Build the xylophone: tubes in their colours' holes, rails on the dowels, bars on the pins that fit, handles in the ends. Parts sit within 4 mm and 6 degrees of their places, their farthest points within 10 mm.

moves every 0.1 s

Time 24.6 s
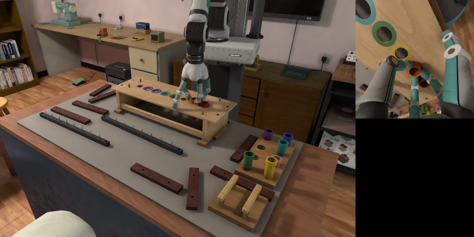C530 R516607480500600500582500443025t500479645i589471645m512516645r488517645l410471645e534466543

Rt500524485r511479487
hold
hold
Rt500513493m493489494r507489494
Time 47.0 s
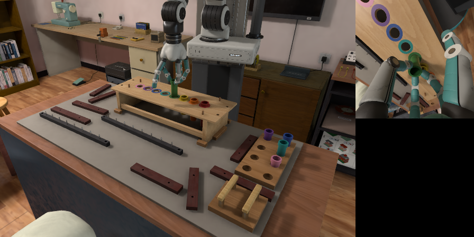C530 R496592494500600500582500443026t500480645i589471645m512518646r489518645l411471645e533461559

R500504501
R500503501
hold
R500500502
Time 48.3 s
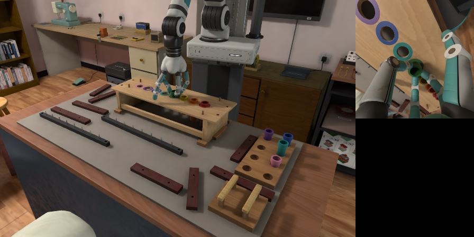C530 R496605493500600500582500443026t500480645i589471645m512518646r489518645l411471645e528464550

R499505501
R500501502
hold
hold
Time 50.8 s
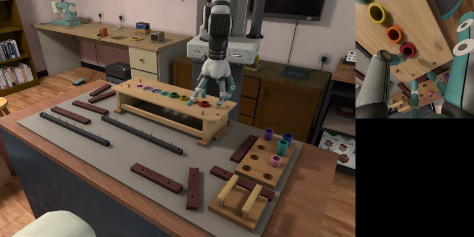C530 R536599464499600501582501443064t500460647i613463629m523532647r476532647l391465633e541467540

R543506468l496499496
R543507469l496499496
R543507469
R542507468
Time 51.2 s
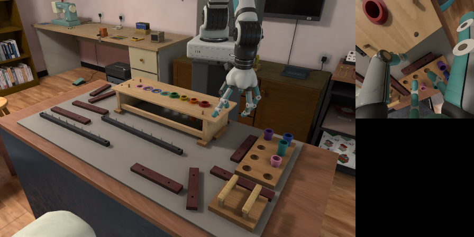C530 R555602450499600501582501443064t500460647i613463629m523532647r476532647l391465632e548474529

R542507468
R542508468
R542508469
R541508470
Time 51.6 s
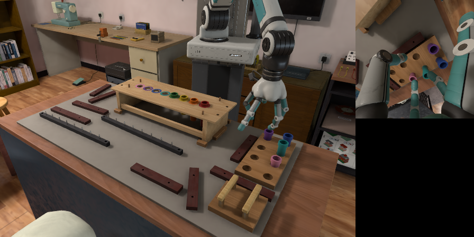C530 R574606435500600501582501443064t500460647i613463629m523532647r476532647l391465632e557484519

R539507471
R533506476
R523504484
R512501492
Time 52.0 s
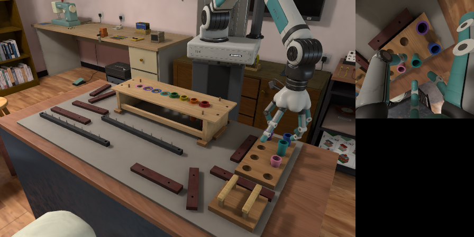C530 R587609426500600501582501443064t500460647i613463629m523532647r476533647l391465632e564494511

R504499498
hold
hold
hold
hold
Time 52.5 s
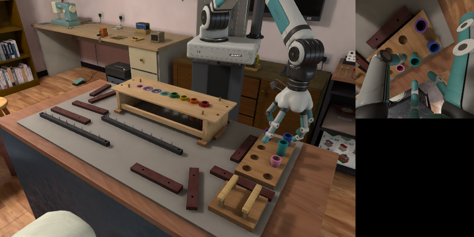C530 R587609425500600500582500443064t500460647i613463629m523532647r476533647l391465632e564495511

R499504501t500503500m498497500r502497500
R499510501t500507500m496494500r504494500
R499517501t500510500m494491500r506492500
R500522501t500511500m493490500r507491500
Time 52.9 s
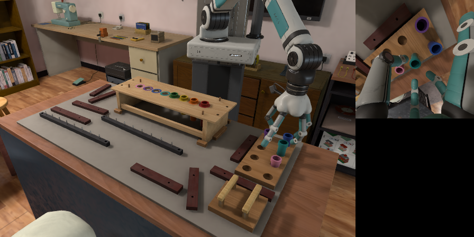C530 R587614425500600500582500443053t500466647i613463629m520528647r479528647l391465632e565497509

R500519501t500511500m493490500r507490500
R499512502t500511500m493491500r507490500
R499505502499501500500t500508497i499501502m495494497r504494497l498499498
Rt500501499i501500500m499498499r501499499l497499497
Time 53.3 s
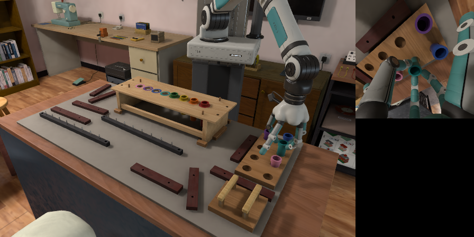C530 R587620425500600500582500442029t500478647i613463629m513519647r487518647l391465632e565500508

R500500501500500500500t500505498i500500501m497495498r503496498
Rt500515493i497501503m491488494r509489494l499500499
Rt500525485i494502505m486480487r514481488l502500501
Rt500528481i494502505m484478484r515479485l505501504
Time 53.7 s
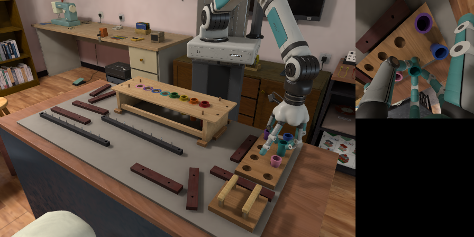C530 R587620425500600500582500442026t500479646i611464631m512517647r488517646l392465634e565501507

R499498502t500527482i494502505r514480486l505501504
R499492502t500526483i494502505m485479485l504501503
R499485501t500526483i494502505m486478484l502501502
R498475502i494502504
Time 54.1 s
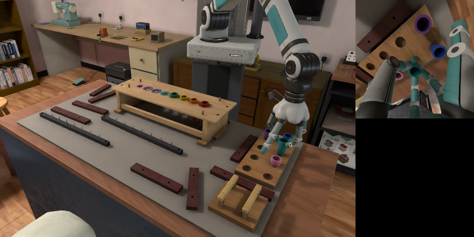C530 R587618425500600500582500442025t500480645i603466637m512517646r488517646l399467639e565499508

R493467506i495502504l502501501
R482465515
R470468524i496501503
R462473529i499500500
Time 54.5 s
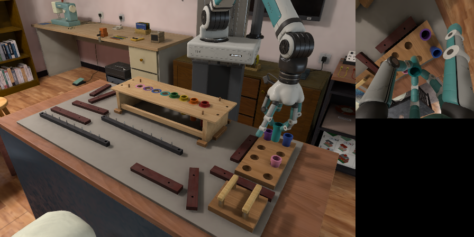C530 R580604431500600499582500442025t500480645i599468641m512517646r488517646l404469643e560487516

R459478532
R459481533
R459482533
R458483533
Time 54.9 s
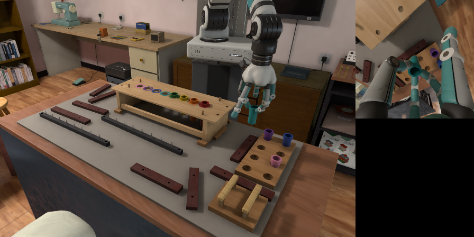C530 R562595445500600499582499442025t500480645i594469644m512517646r488517646l405469643e552475529

R457484533
R457485533
R457486533
R457488534
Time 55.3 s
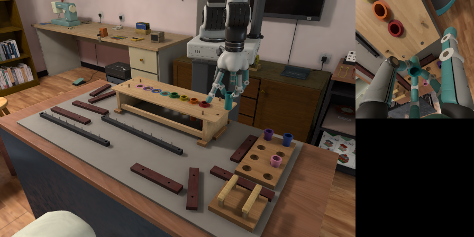C530 R543589458500600499582499442025t500480645i594469644m512517646r488517646l405469643e544466542

R457490534
R456492534
R456493534
R456495534
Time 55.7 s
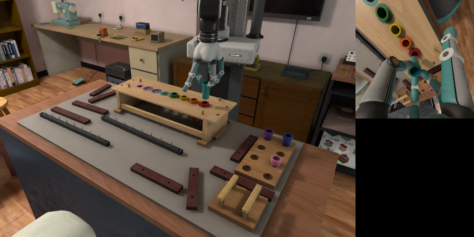C530 R524586473501600499582499442025t500480645i594469644m512517646r488517646l405469643e540462553

R456496534
R456497534
R456498535
R456500534
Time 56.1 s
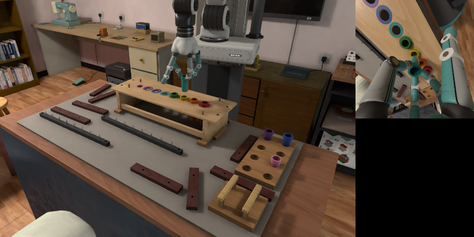C530 R505585488501600499582499442025t500480645i594469644m512517646r488517646l405469643e537460562

R457502533i505498496m486477484r513479486
R462509529
R470516523
R483517513
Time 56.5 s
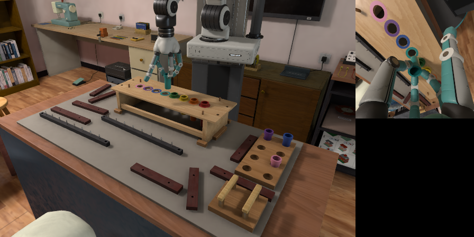C530 R488589500501600499582499442025t500480645i594469644m512517646r488517646l405469643e533460563

R494513505
R500507501
hold
hold
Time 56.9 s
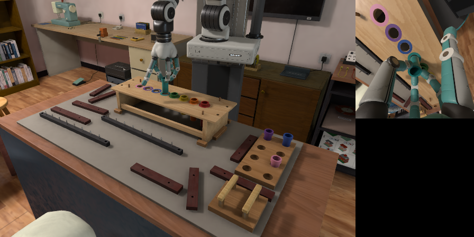C530 R487593501500600500582500442025t500480645i594469644m512517646r488517646l405469643e531461561

hold
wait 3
R499503500
R499506500
R499507500
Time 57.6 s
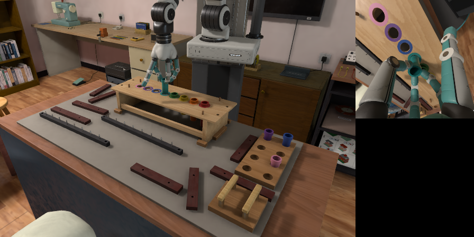C530 R487594500500600500582500442025t500480645i594469644m512517646r488517646l405469643e530461560

R500505501
R500503501
hold
hold
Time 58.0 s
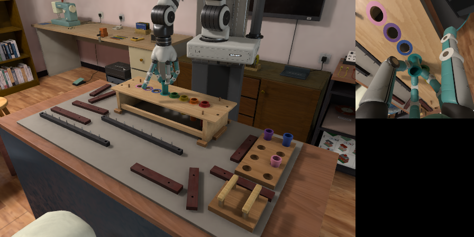C530 R487596500500600500582500442025t500480645i594469644m512517646r488517646l405469643e529461559

hold
hold
R500504501
R500511501
R500519501
